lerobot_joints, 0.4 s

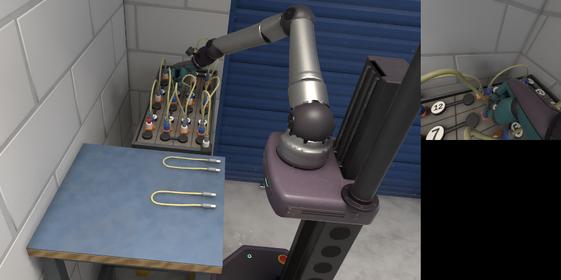R joints 85 63 42 75 0 24 -24, 476 -485 80, 27 32 -91, 76 -65 0, 0, tips 15 35 124, 16 55 126, 6 44 74, -10 40 66, -22 39 59. Torso joints 716. Base. Camera 332 763 792, -2 -79 -61, -100 -5 9
{"j1.pos": 85.4, "j2.pos": 63.5, "j3.pos": 41.8, "j4.pos": 75.0, "j5.pos": 0.4, "j6.pos": 24.2, "j7.pos": -23.6, "grip.pos": 0, "thumb_x.pos": 15.1, "thumb_y.pos": 35.4, "thumb_z.pos": 124.3, "index_x.pos": 16.5, "index_y.pos": 54.9, "index_z.pos": 126.2, "middle_x.pos": 6.5, "middle_y.pos": 43.7, "middle_z.pos": 73.8, "ring_x.pos": -9.8, "ring_y.pos": 39.9, "ring_z.pos": 66.3, "little_x.pos": -21.6, "little_y.pos": 38.9, "little_z.pos": 59.4, "t1.pos": 716.4, "forward.pos": 0.0, "left.pos": 0.0, "turn_left.pos": 0.0}

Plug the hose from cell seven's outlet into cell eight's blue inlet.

{"j1.pos": 85.6, "j2.pos": 65.6, "j3.pos": 41.8, "j4.pos": 74.9, "j5.pos": 0.0, "j6.pos": 22.8, "j7.pos": -24.8, "grip.pos": 0, "thumb_x.pos": 16.7, "thumb_y.pos": 52.4, "thumb_z.pos": 119.1, "index_x.pos": 19.3, "index_y.pos": 36.2, "index_z.pos": 119.1, "middle_x.pos": 6.5, "middle_y.pos": 43.7, "middle_z.pos": 71.4, "ring_x.pos": -9.8, "ring_y.pos": 39.9, "ring_z.pos": 63.8, "little_x.pos": -20.6, "little_y.pos": 38.9, "little_z.pos": 57.4, "t1.pos": 716.1, "forward.pos": 0.0, "left.pos": 0.0, "turn_left.pos": 0.0}
